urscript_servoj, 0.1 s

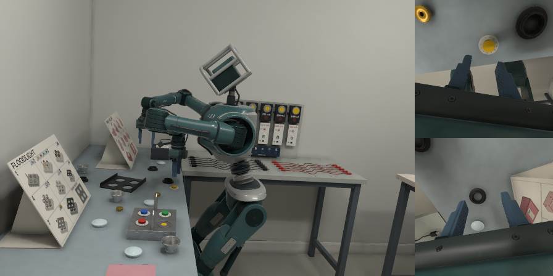R joints 117 58 -113 114 -77 84 -31, 411 -256 171, 0 1 -100, 99 -11 0, 55. L joints 99 8 -104 124 -89 74 92, 253 -18 83, -1 0 -100, -38 -92 0, 40. Torso joints 355. Base. Camera 343 1506 574, -14 -97 -20, -99 13 9
servoj([2.0366, 1.0154, -1.9729, 1.9916, -1.3453, 1.4693, -0.5459]) # right
rq_move(127) # right
servoj([1.7236, 0.1412, -1.8208, 2.1569, -1.5556, 1.2950, 1.6011]) # left
rq_move(162) # left
set_torso([0.355])
set_base([0.000, 0.000, 0.0000])

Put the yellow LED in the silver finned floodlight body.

servoj([2.0371, 1.0109, -1.9724, 1.9917, -1.3448, 1.4705, -0.5418]) # right
servoj([1.7237, 0.1459, -1.8214, 2.1612, -1.5579, 1.2931, 1.6011]) # left
set_base([0.000, -0.006, -0.0076])
